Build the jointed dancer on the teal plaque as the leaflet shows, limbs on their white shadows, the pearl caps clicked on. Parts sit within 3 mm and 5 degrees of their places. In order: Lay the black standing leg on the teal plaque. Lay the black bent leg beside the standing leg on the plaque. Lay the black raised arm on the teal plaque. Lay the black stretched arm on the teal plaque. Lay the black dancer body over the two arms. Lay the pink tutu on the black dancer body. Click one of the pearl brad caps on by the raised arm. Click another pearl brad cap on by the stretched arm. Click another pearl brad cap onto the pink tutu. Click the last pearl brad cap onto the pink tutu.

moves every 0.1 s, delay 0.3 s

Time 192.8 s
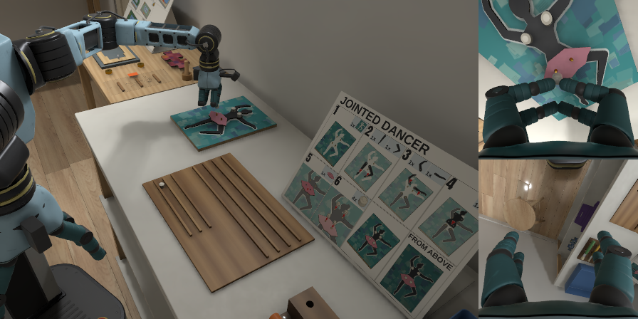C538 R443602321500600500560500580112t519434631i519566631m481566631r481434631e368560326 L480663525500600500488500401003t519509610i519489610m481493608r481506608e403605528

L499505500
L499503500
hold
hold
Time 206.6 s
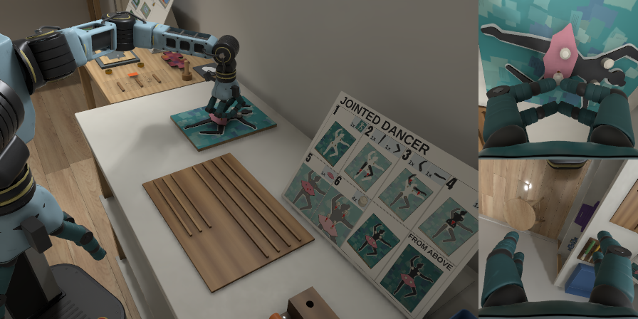C538 R443602321500600500560500580112t519434631i519566631m481566631r481434631e368560326 L492667515500600499569501572003t519510609i519490610m481493608r481506607e416603525

hold
L499501500
L498503500
L498505500
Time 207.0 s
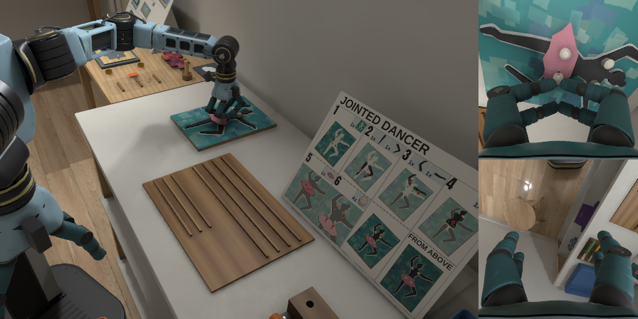C538 R443602321500600500560500580112t519434631i519566631m481566631r481434631e368560326 L492667515500600499569500572003t519510610i519490610m481493608r481506607e416603525

L498506500
L499506500
L499506500
L499506500
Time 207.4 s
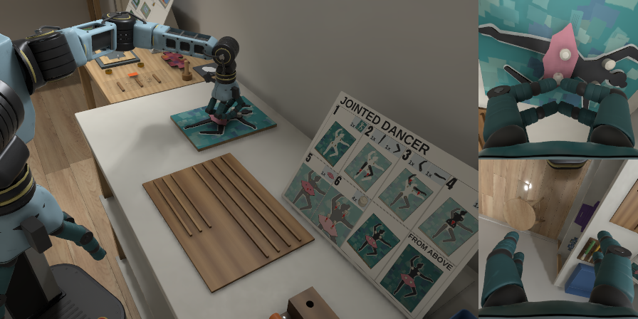C538 R443602321500600500560500580112t519434631i519566631m481566631r481434631e368560326 L492668515500600499569500572003t519510610i519490610m481493608r481506607e416603525

L499507500
L498507500
L498508500
L498508500
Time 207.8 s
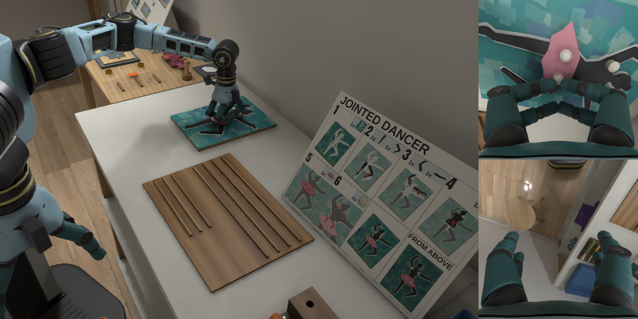C538 R443602321500600500560500580112t519434631i519566631m481566631r481434631e368560326 L492670515500600499569501572003t519510610i519490610m481493608r481506607e416603525

hold
L498505501
L498503501
L498500501
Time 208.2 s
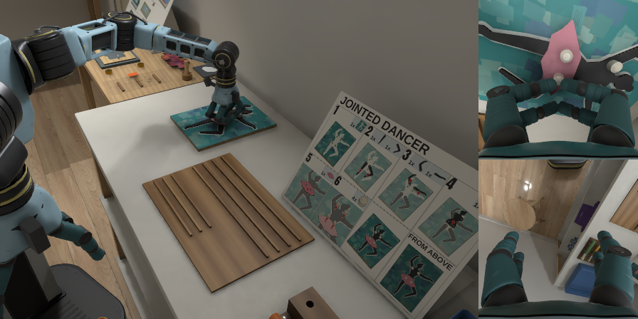C538 R443602321500600500560500580112t519434631i519566631m481566631r481434631e368560326 L492671515500600500570500572003t519510609i519490608m481493608r481506607e417603524

L498498501
hold
L498498500
hold
hold
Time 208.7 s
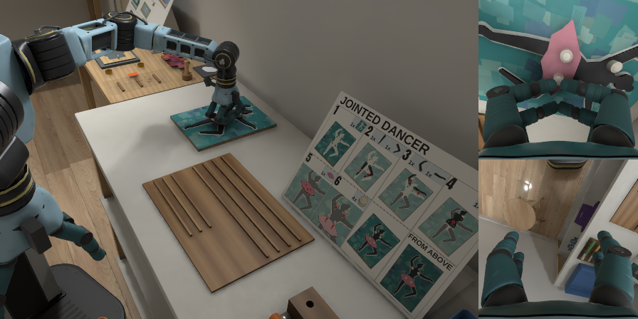C538 R443602321500600500560500580112t519434631i519566631m481566631r481434631e368560326 L492671515500600500570500572004t519510609i519490609m481493608r481506607e417603525

L498498500i500504497m500501499r500499499
Lt500499499i500501499r500499500
L498497500t500501500i500499500m500499500r500501500
Lt500503500i500496500m500497500r500503500
L499497500t500506500i500494500m500495500r500505500
L499496500t500514500i500485501m500484501r500517501
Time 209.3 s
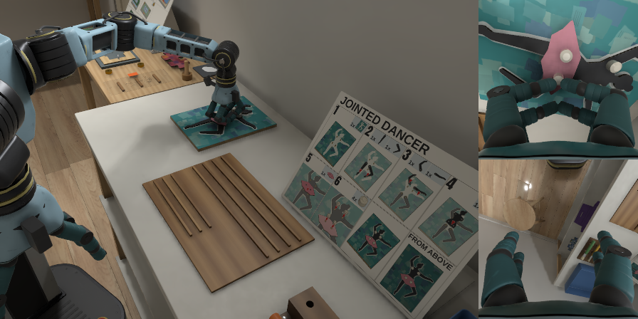C538 R443602321500600500560500580112t519434631i519566631m481566631r481434631e368560326 L492670515500600499569500572004t519510610i519490609m481493608r481507608e416603525

L500490500t500524510i500474512m500472512r500528512
L499482500t500526520i500473520m500472521r500529521e499502500
L498468499t500518516i500481516e497500501
L497455498t500508508e497500501
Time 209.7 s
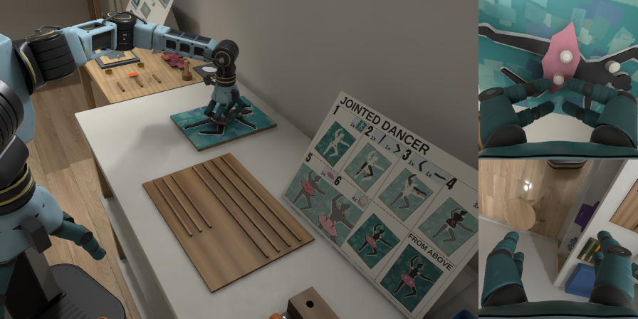C538 R443602321500600500560500580112t519434631i519566631m481566631r481434631e368560326 L492669515500600499569500572024t519521611i519480611m481483609r481517609e416603525

L493444497m500495504r500504504e498499501
L489438494m500497501r500502501e497499501
L482437491e493494503
L476441487e488487505
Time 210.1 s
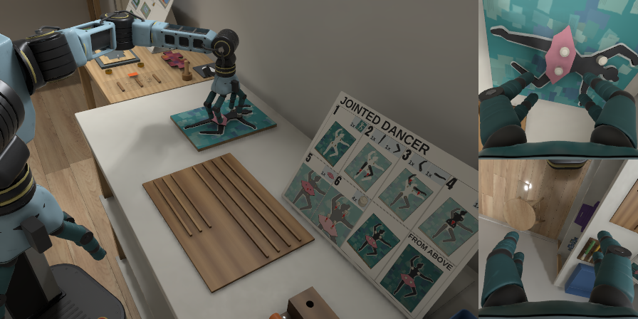C538 R443602321500600500560500580112t519434631i519566631m481566631r481434631e368560326 L492660515500600499569500572069t519543629i519457629m481459628r481542629e415603525

L470453484e485482506
L467467482e479479507
L466483481e476478507
L467495482500500501500e475481506
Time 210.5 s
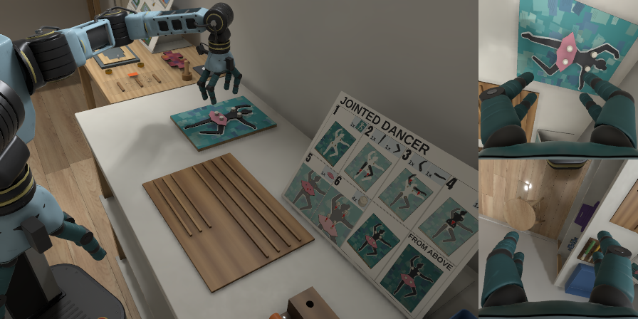C538 R443602321500600500560500580112t519434631i519566631m481566631r481434631e368560326 L487642512501600499569500572070t519543629i519457629m481457629r481543629e413602526

L471502485
L477505488
L484505491
L490504494
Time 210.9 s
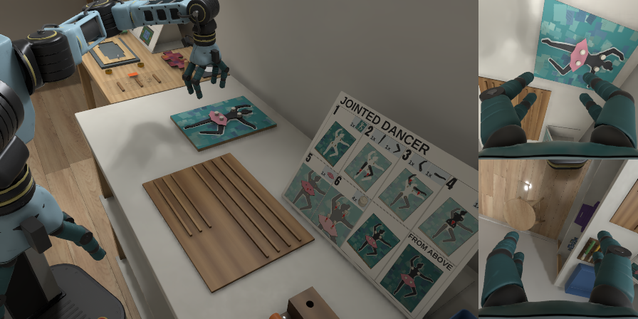C538 R443602321500600500560500580112t519434631i519566631m481566631r481434631e368560326 L477636507501600500569499572070t519543629i519457629m481457629r481543629e406596528

L494502497
hold
hold
hold
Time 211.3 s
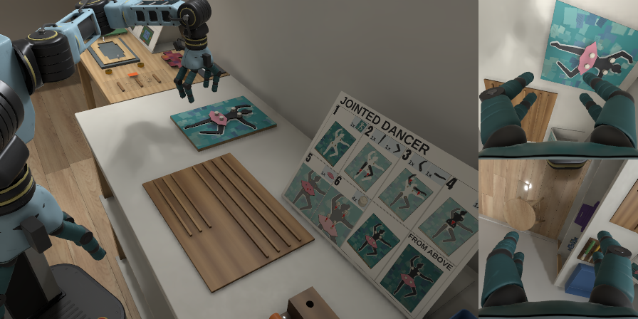C538 R443602321500600500560500580112t519434631i519566631m481566631r481434631e368560326 L473638504500600500569500572070t519543629i519457629m481457629r481543629e401594529

hold
hold
hold
hold
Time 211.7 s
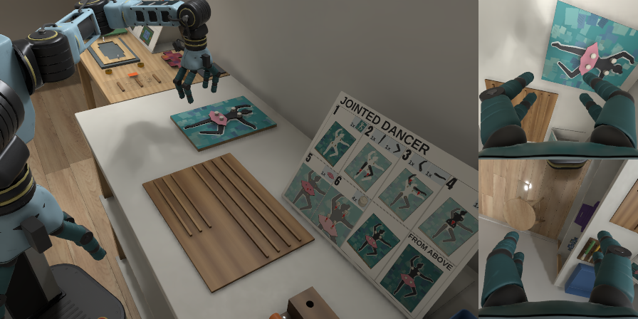C538 R443602321500600500560500580112t519434631i519566631m481566631r481434631e368560326 L472638504500600500569500572070t519543629i519457629m481457629r481543629e401594529

hold
hold
hold
hold
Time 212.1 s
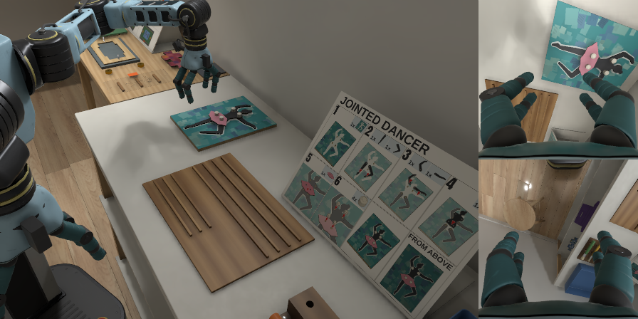C538 R443602321500600500560500580112t519434631i519566631m481566631r481434631e368560326 L472638504500600500569500572070t519543629i519457629m481457629r481543629e401594529

done
